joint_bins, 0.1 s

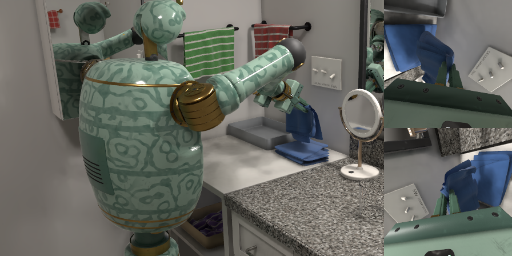R joints 118 7 -125 87 71 -70 35, 659 -44 1062, 81 -7 -58, -58 6 -82, 8. L joints 52 3 -25 91 43 -88 -45, 670 59 1062, 76 -32 -56, 57 -5 82, 8. Torso joints 335. Base. Camera -619 -1220 1508, 53 80 -28, 82 -57 -7

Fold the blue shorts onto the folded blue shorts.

128 128 128 128 128 128 128 10 128 128 128 128 128 128 128 11 128 128 128 128
